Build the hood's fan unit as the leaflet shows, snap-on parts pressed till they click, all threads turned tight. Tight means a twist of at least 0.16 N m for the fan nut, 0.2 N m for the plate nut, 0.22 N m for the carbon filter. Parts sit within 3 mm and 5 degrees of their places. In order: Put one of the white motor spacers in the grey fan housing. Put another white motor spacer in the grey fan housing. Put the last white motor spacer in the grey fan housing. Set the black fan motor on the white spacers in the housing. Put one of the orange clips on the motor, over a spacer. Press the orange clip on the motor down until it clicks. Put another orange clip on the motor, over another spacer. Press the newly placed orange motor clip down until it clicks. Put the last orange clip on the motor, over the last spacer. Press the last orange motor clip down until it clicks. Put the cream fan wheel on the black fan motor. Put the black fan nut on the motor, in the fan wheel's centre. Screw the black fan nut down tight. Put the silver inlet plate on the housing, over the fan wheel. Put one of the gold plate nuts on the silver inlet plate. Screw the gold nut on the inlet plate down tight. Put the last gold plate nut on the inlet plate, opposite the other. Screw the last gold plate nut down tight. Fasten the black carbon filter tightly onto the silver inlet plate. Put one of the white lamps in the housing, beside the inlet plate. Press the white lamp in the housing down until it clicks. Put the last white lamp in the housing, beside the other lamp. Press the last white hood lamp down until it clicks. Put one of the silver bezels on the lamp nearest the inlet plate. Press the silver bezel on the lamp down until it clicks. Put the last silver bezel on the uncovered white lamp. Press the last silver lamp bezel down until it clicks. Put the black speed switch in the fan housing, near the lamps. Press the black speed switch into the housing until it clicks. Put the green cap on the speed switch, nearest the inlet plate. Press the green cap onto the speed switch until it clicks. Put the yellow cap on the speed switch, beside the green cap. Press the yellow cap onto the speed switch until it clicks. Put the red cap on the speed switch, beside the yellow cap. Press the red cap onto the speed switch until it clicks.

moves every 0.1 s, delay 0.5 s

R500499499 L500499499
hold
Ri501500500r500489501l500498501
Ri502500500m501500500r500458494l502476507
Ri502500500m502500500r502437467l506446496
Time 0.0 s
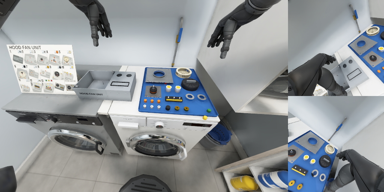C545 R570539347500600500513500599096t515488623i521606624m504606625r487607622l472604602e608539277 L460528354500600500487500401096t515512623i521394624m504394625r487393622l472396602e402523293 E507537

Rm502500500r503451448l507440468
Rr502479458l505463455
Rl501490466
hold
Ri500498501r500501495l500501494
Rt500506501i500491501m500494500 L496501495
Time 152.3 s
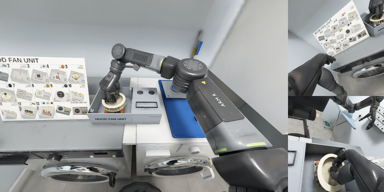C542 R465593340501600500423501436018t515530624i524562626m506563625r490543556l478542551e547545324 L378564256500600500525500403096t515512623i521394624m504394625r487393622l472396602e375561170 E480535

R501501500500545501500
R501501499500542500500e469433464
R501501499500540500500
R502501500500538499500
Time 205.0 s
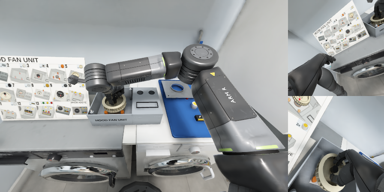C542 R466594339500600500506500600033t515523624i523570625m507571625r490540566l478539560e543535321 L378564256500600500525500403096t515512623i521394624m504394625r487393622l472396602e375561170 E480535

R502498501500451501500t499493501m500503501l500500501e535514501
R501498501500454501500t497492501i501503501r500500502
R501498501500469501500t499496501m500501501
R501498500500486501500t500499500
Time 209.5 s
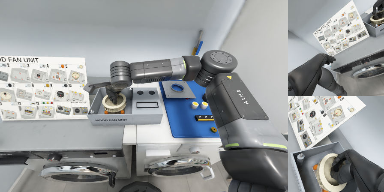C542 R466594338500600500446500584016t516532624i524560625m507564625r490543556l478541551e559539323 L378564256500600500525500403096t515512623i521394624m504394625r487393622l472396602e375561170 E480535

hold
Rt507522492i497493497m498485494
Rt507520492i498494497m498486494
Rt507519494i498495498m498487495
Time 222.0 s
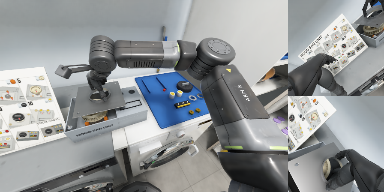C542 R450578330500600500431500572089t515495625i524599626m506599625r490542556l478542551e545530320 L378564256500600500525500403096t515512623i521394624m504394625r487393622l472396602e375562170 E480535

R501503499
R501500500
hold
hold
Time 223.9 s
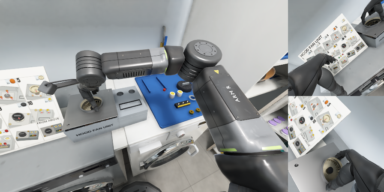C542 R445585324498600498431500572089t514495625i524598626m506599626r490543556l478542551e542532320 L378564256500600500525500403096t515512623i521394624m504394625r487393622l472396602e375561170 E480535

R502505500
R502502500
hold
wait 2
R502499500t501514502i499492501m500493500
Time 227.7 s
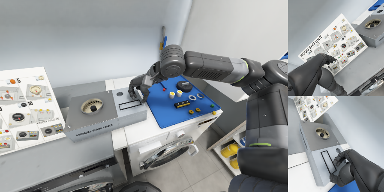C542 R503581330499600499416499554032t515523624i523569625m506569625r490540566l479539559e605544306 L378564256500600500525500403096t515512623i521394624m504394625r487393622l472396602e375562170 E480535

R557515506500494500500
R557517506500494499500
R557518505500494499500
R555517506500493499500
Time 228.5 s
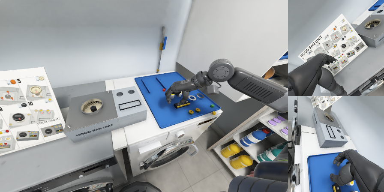C542 R548591334499600500408499539032t515523625i524570625m506570625r490540567l479539559e629558275 L378564256500600500525500403096t515512623i521394624m504394625r487393622l472396602e375562170 E480535

R514508502e502501495
R506508501e502500498
R501505501e501500500
R500503501e500501500
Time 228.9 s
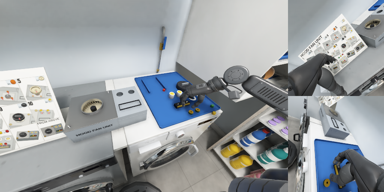C542 R568597335500600500405500532032t515523625i524570625m506570625r490540567l479539559e632560266 L378564256500600500525500403096t515512623i521394624m504394625r487393622l472396602e374562170 E480535

hold
hold
hold
hold
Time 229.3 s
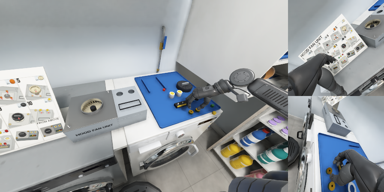C542 R574601336499600500405499530032t515523625i524570625m506570625r490540567l479539559e633561264 L378564256500600500525500403096t515512623i521394624m504394625r487393622l472396602e375562170 E480535

hold
R499500501
R498500501
hold
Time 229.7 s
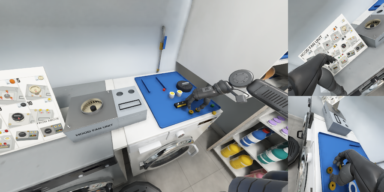C542 R574601336499600500405500530032t515523625i524570625m506570625r490540567l479539559e633561264 L378564256500600500525500403096t515512623i521394624m504394625r487393622l472396602e375562170 E480535

R499500501
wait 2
R500505500
R500510500
R500516500
R499517500
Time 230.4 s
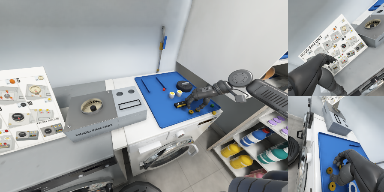C542 R573601336499600500405500530032t515523625i524570625m506570625r490540567l479539559e632561265 L378564256500600500525500403096t515512623i521394624m504394625r487393622l472396602e375562170 E480535

R499515500
R500510500t500504500i500498500m500497500
R500506500t500506500i500496500m500495500
R500504500t500506500i500496500
Rt500505500i500496500m500495500
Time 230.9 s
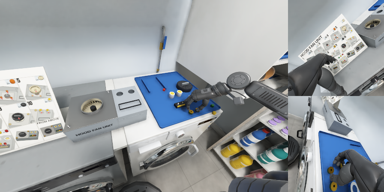C542 R573605336500600500405500530032t515523625i524570625m506570625r490540567l479539559e633561264 L378564256500600500525500403096t515512623i521394624m504394625r487393622l472396602e375562170 E480535

Rt500505500i500496500m500495500
Rt500500499i500498500m501500500
Rt500505498m500499499r500500499
Rt501510497i499497499m500497498r500500497l500500498
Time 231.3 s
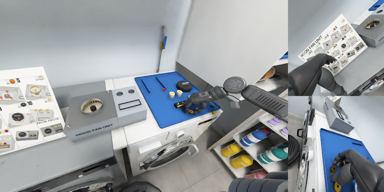C542 R573609336499600500405500530024t515528625i524567625m506566625r490540567l479539559e633561264 L378564256500600500525500403096t515512623i521394624m504394625r487393622l472396602e375562170 E480535

hold
Rm500496499r500500497l501500497
Ri500496499r500500497
Rr500500497l501501498
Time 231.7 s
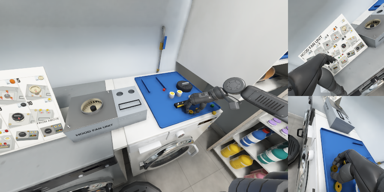C542 R573610336499600500405500530021t515529625i524565626m507564626r490540567l479539559e633561264 L378564256500600500525500403096t515512623i521394624m504394625r487393622l472396602e375562170 E480535

R499496501500499500500r500500497l500500498
R499490500
R495486499500498500500r500501497l500500498
R488485497500496499500
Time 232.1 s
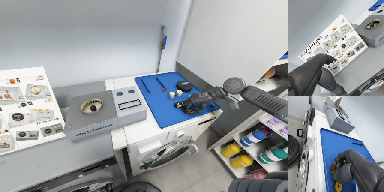C542 R573610336499600500405500530019t515531624i523565625m506564625r490540563l479540556e633561264 L378564256500600500525500403096t515512623i521394624m504394625r487393622l472396602e375562170 E480535

R477485495500492499500
R465482491500488500500t501507498r500501498l500501498
R456480488500485500500
R450477487500483500500
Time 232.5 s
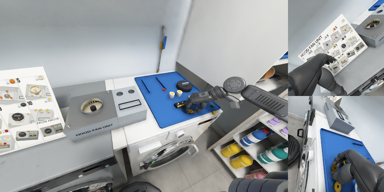C542 R573607336499600500404499529019t515531624i524565625m506564625r490540559l479540554e633561264 L378564256500600500525500403096t515512623i521394624m504394625r487393622l472396602e374562170 E480535

R447477487500482500500r499501499l500501499
R446476486500481500500
R446476485500481501500e478484541
R446476486499482501500e473480542
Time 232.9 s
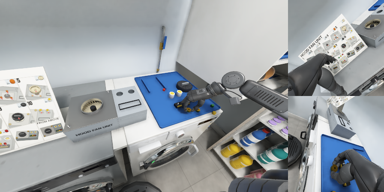C542 R563601333500600500402500518019t515531624i524565625m506564625r490541557l478541552e631559271 L378564256500600500525500403096t515512623i521394624m504394625r487393622l472396602e374561170 E480535

R446477486499482500500e468479542
R447479486500482500500e464481541
R446481485500481500500e460481540
R444482484500480501500e455480538
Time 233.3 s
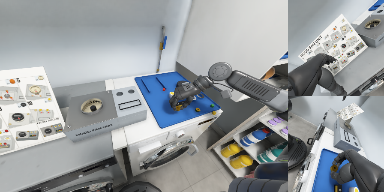C542 R543593328501600500400501494019t516531624i524565625m506564625r490542556l478542551e624555286 L378564256500600500525500403096t515512623i521394624m504394625r487393622l472396602e375561170 E480535

R444485484500480501500
R443487484500480501500
R444490484500481500500
R444492485500481500500e439488526
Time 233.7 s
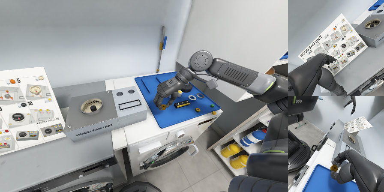C542 R522584322501600500405501469019t516531624i524565625m506564625r490542556l478542551e610547302 L378564256500600500525500403096t515512623i521394624m504394625r487393622l472396602e375562170 E480535

R444494485500480501500e437490521
R443496484500480501500e433493517
R443498484500480501500e431500513
R443501484500480501500e429500507
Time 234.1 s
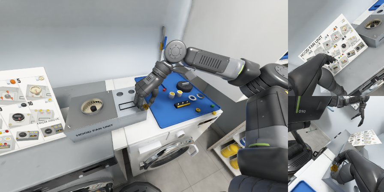C542 R500579316501600500416500445019t516531624i524565625m506564625r490542556l478542551e589541316 L378564256500600500525500403096t515512623i521394624m504394625r487393622l472396602e375562170 E480535

R444502484500480501500
R444502484500480500500
R444503484500480500500
R444503484500480500500e424504480
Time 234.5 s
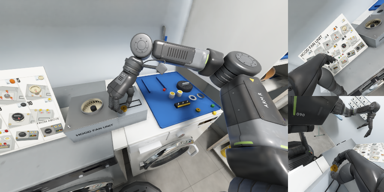C542 R476577310500600500436500423019t516531624i524565625m506564625r490542556l478542551e564538323 L378564256500600500525500403096t515512623i521394624m504394625r487393622l472396602e375561170 E480535

R449502485501482501500e430503475
R456502486501485501500e438501472
R469503490501489501500
R481506494501493501500
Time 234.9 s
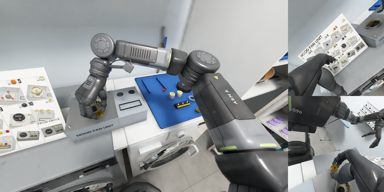C542 R456578305501600499456500410019t516531624i524565625m506564625r490542556l478542551e535541322 L378565256500600500525500403096t515512623i521394624m504394625r487393622l472396602e375562170 E480535

R491508497500496501500
R497508499
R500507499
R501505500501500500500
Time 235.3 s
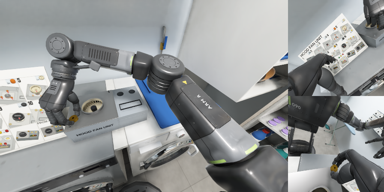C542 R437579299501600500478500402019t516531624i524565625m506564625r490542556l478542551e512541312 L379564256500600500525500403096t515512623i521394624m504394625r487393622l472396602e376561170 E480535

hold
hold
R501499499
hold
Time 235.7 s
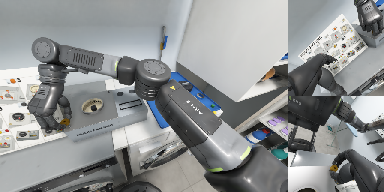C542 R433582298500600500483500401019t516531624i524565625m506564625r490542556l478542551e508544310 L379564256500600500525500403096t515512623i521394624m504394625r487393622l472396602e375561170 E480535

hold
hold
hold
R502499499
R503498498
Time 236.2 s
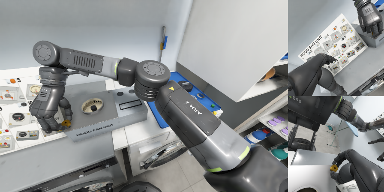C542 R433584298500600500483500401019t516531624i524565625m506564625r490542556l478542551e508544310 L379564256500600500525500403096t515512623i521394624m504394625r487393622l472396602e375561170 E480535

hold
Rt500507499i499495499m500495498r500501500
hold
hold
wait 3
